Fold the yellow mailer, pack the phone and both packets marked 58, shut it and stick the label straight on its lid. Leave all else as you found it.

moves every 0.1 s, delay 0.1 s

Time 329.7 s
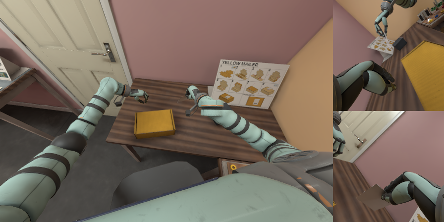C555 R524613347487583554483445582000t513534604i519541605m504544604e598612273 L468632356523597507408524469003t513469604i518453606m503453605e420597278 E486552

R447515466516504502500e454534477
R447517468516504502500e455527479
R447518470516504502500e456521482
R450521477515503502500e458514489
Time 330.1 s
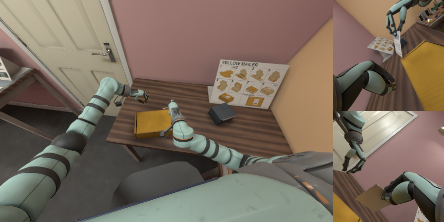C555 R500620333489568573490426567000t513534604i519541605m504544604e577625264 L468632356523597507408524469003t513469604i518453606m503453605e420597278 E486552

R457523485514503501500e463509495
R475515493509502501500
R493504498
R501499500500499500500m500494497
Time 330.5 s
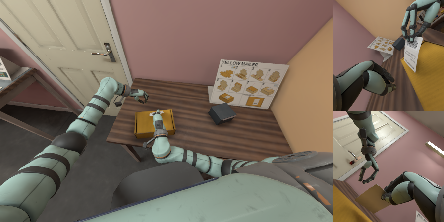C555 R488626330491557582493418556000t513534604i519541605m504544604e567627262 L468632356523597507408524469003t513469604i518453606m503453605e421597278 E486552

hold
L503499498
R502502500499502503500 L510501493500499502500
R502505501499505506500 L517504489499498504500
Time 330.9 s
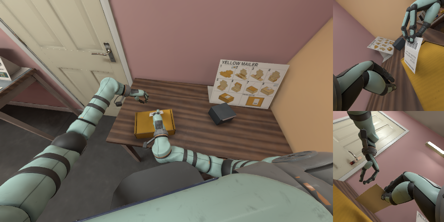C555 R489627330490557581495418557000t513534604i519541605m503544604e567627262 L470632355522597507408523468003t513469604i518453606m503453605e420598277 E486552

R503506502499506506500 L521505487499498504500
R503507501499505506500 L522505487499498504500
R502509498500503504500 L522506487498497504500
R502513495 L522506487498497504500
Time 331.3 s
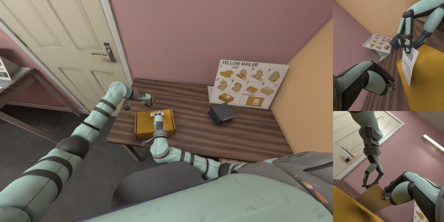C555 R489631331491557581506419558000t513534604i519541605m503543604e564628258 L479635350515599506408516464003t513469604i518453606m503453605e423601275 E486552

R502516491 L522505487499498504500
R501518489 L521505488499498504500e502499501
R501511492 L513503492e499496503
Rm501494496
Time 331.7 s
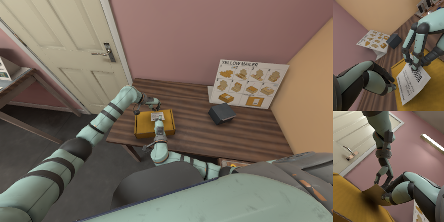C555 R490638327491557582506419558000t513534604i519541605m503543604e564628256 L487638346509599505408510461003t513469604i518453606m503453605e423602275 E486552

hold
hold
hold
hold
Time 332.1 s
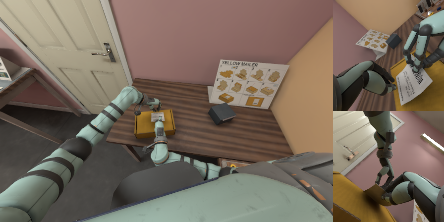C555 R490638327491557581506419558000t513534604i519541605m503543603e564628255 L487638346510599504408511461003t513469604i518453606m503453605e424602275 E486552

R501499500 L501498499
hold
hold
hold
R500506498 L507505491
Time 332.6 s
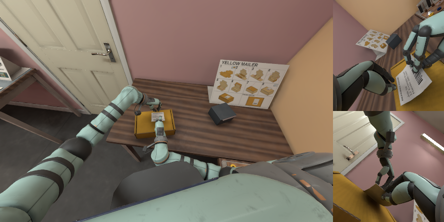C555 R490638328491557581506419558000t513534604i519541605m503543603e564628256 L487638346510599504408511461003t513469604i518453606m503453605e424602275 E486552

R500512498 L512511483
R500509498 L509513485
Rt501510497i498494498m500496498 L504512490
Rt500503499i499498499m500499499 L501512495
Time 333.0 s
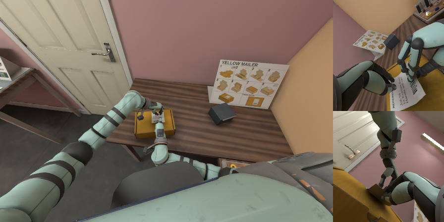C555 R490642327491557582506419558000t513534604i519541605m503543603e564628255 L491643341510599505408511461003t513469604i518453606m503453605e424606271 E486552

Rt500499500i500501500m500501500 L499510498
R500497500t500499500m500501500 L499506499
R500495500t501499499i501503501m500502500
R500494500t501500499i501505501m500503500
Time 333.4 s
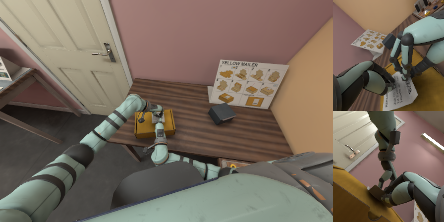C555 R490642328491557581506419558000t512530605i518540605m503544604e564628256 L491646340510599505408511461000t513466603i518453606m503453605e425606271 E486552

R500495500t501497499i501510501m500507500 Lt500504502
Rt501491499i500516501m500512501 Lt500505502
Rt501490499
Rt501492499m500506502 Lt500506502
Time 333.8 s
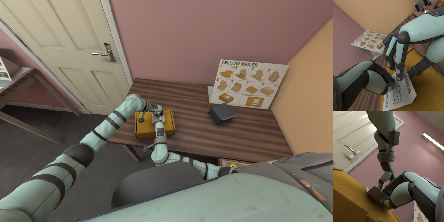C555 R490641328491557581506419558017t512523605i519550606m503553604e564628256 L491646340510599505408511461000t513466604i518453606m503453605e425606271 E486552

Rt501496499i499504499m500502501 Lt500507502
R500497498
Rt501501499 Lt499507502
Rt501502499 Lt499507502
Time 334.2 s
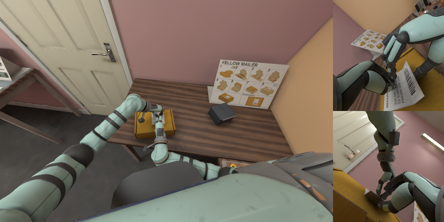C555 R490641328491557582506419558029t512515604i518557605m503556605e564628256 L491646340510599504408511461001t513466604i518453606m503453605e425606271 E486552

R501497495t501503499 Lt499508502
R501495491t501504500
R502494486t501505500 Lt497508502
R503494484t501506500e505501493 L499505499
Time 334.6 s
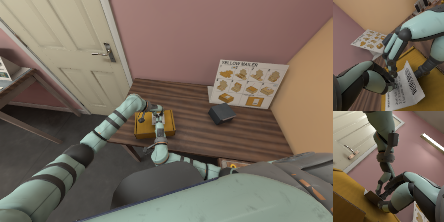C555 R490640326491557582506419558029t513515604i518557605m503556605e564629254 L491645340510599504408511461003t518468605i518453606m503453605e425606271 E486552

R503495488t500507500 Lt492507501
R502497495499500500500t499505500 Lt491507501
R500499500 Lt491508501
hold
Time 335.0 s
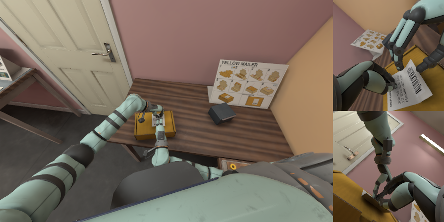C555 R491639323491557581506419558023t513522604i518557605m503556605e565629254 L491645340510599504408511461002t516468604i518453606m503453605e425606272 E486552

Lt492508501
hold
R500499502
R500500502
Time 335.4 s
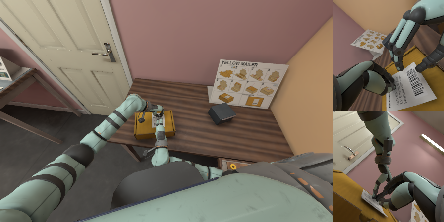C555 R491639323491558581506419558022t513522604i518557605m503556605e565629253 L491645340510599504408511461003t512468604i518453606m503453605e425606271 E486552

hold
Lt494508502
hold
R500499501
R503494500 L498502501t495515501i500494500m500495500
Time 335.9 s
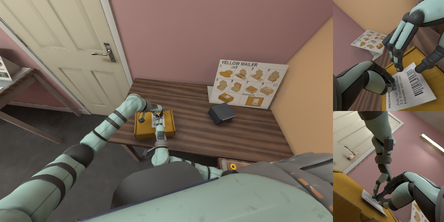C555 R491639323491558581506419558022t513522604i518557605m503556605e565629254 L491645340510599504408511461002t512468605i518453606m503453605e425606272 E486552

R507485499 L498496501t495523500i500489500m500489500
R518478500t500496500i500504500m500504500 L497494504499505504500t498526499i500487500m500488500
R533476501 L495495509497513509500t501518498
R545477502e541490499 L497499509497514509500t504500499
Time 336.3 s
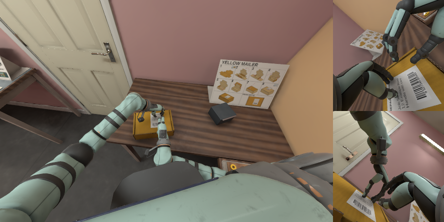C555 R497633323491558581506419559025t513521604i518559605m503558605e574627251 L490644341506600502406506466034t508489605i518442606m503442605e426602275 E486552

R550480504e546486500 L499506504t504492500
R539486503e535487498 Lt504490500
R517492501 L499496498m500499500
R502497500 L499493490i500501499
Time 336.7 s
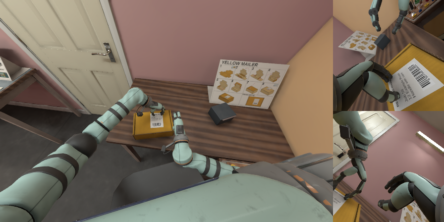C555 R514626325490558581506419559030t513518604i518561605m503560605e588623251 L488645343500600500403500476032t512485604i518440605m503440605e427600278 E486552

L501495475i500499500
L502501472t500499500
L501508484i500499500
L501505495499500500500
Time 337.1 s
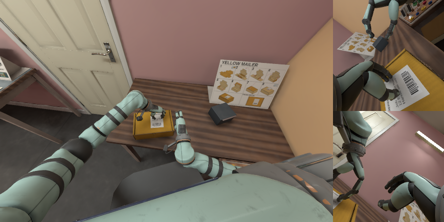C555 R515626325491558581506419558030t513518604i518561605m503560605e588623251 L490645335500600501403500475030t513482604i518439605m503440605e424604273 E486552

L500495500
L501492492
L502495476
L502502473
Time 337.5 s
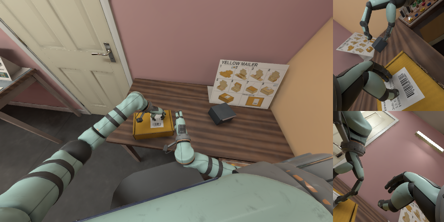C555 R515626325491558581506419558030t513518604i518561605m503560605e588623250 L490644332500600500403499475030t513482604i518440605m503440605e421605271 E486552

L501508485
L500505495
L500495499
L498483500m501499501
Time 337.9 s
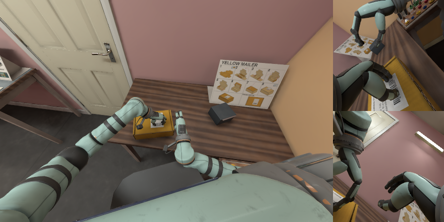C555 R515626325491558581506419558030t513518604i518561605m503560605e588623251 L490646326500600500403500475029t512482604i518440605m503440605e420607269 E486552

L494468499
L483463497e483488504
L468466496
L456473495
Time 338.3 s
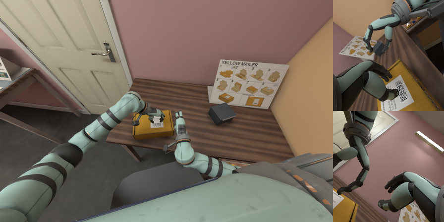C555 R515626325491558581506419558030t513518604i518561605m503560605e588623251 L485634326500600500403500475030t513482604i518440605m504439605e411602270 E486552

L451480494
L460487495
L481494497
L496498499
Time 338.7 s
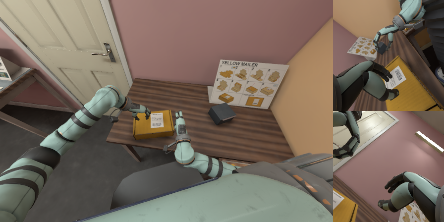C555 R515626325491558581506419558030t513518604i518561605m503560605e589623251 L468626324500600500403500475030t513482604i518440605m504439605e401597266 E486552

hold
hold
hold
hold
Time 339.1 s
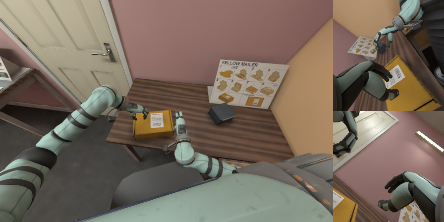C555 R515626325491558581506419558030t513518604i518561605m503560605e588623251 L467626324500600500403500475030t513482604i518440605m504439605e400597265 E486552

R500499498
R501499498
hold
hold
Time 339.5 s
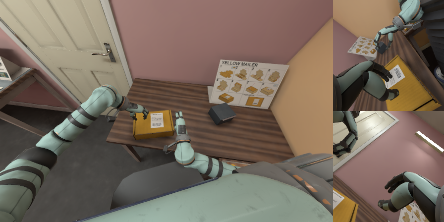C555 R515626324491558581506419558030t513518604i518561605m503560605e588623251 L467626324500600500403500475030t513482604i518440605m504439605e400597266 E486552

hold
hold
hold
hold
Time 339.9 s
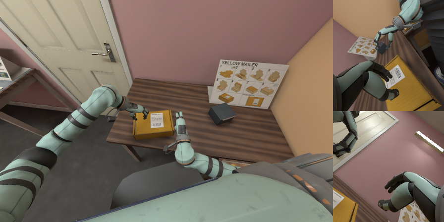C555 R515626324491558581506419558030t513518604i518561605m503560605e588623251 L467626324500600500403500475030t513482604i518440605m504439605e400597266 E486552

hold
hold
hold
hold
